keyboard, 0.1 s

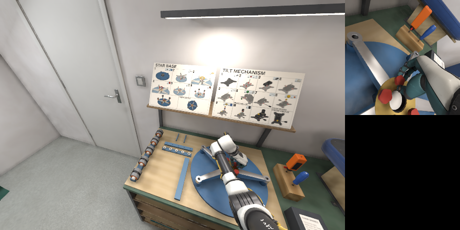R 402 705 448, 0 100 0, 98 0 -20, 16, tips 11 30 124, 25 63 125, 4 59 124, -10 42 56, -22 41 51. Base. Head -13 35. Camera 817, 0 58 82, 100 0 0

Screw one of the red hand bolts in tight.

> x13 thumb -5 -15 4 index 2 9 2 middle -1 5 2 little 0 -1 1
